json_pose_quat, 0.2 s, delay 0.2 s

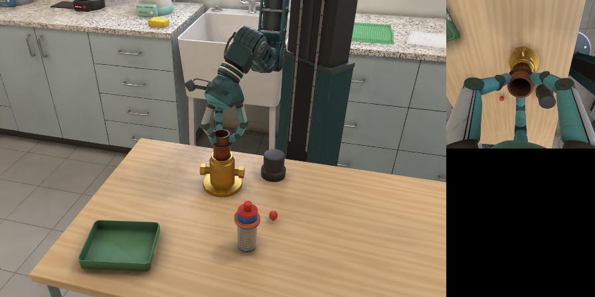R 409 182 1022, 10 1 -100, -99 -10 -10, 37, tips 0 -27 151, 23 13 151, -22 13 151. Base. Camera 939 950 1603, -47 -68 -55, -82 58 -1
{"arm": {"position": [0.409, 0.182, 1.022], "rotation": [0.036, -0.742, 0.669, -0.033], "gripper": 0.037, "thumb": [0.000, -0.027, 0.151], "index": [0.023, 0.013, 0.151], "middle": [-0.022, 0.013, 0.151]}, "base": [0.000, 0.000, 0.000]}

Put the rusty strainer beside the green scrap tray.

{"arm": {"position": [0.412, 0.182, 1.084], "rotation": [0.038, -0.742, 0.668, -0.034], "gripper": 0.022, "thumb": [0.000, 0.011, 0.126], "index": [-0.021, -0.012, 0.112], "middle": [0.021, -0.013, 0.112]}}
